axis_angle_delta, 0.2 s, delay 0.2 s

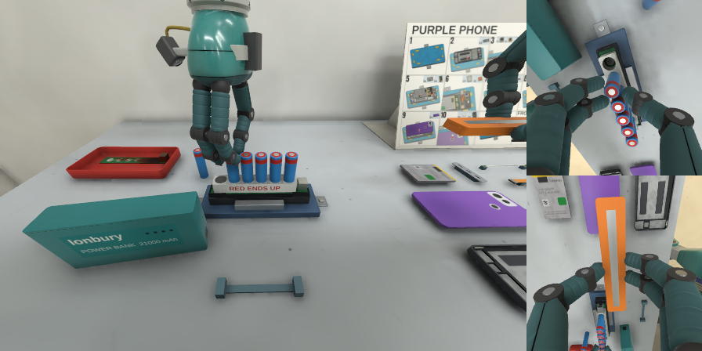R 367 -263 170, -1 1 -100, -100 -2 1, 18, tips 0 -18 145, 12 18 146, -12 18 146. L 415 44 108, -6 2 -100, 93 -37 -6, 17, tips 0 18 146, 12 -19 148, -12 -13 145. Base. Head 0 38. Camera 191 0 236, 79 0 -62, 0 -100 0

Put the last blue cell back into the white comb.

right position: 0.0 0.0 0.0; gripper: 0.4; thumb: 0.0 3.1 -1.7; index: 0.0 -2.3 -1.0; middle: 0.0 -2.3 -1.0
left position: 4.4 4.6 2.0; rotation: -0.27 -0.96 -0.02 1.5; gripper: 2.6; thumb: 0.0 0.4 0.0; index: 0.0 -0.2 0.0; middle: 0.0 -0.8 0.2
base: 0.0 0.0 0.0
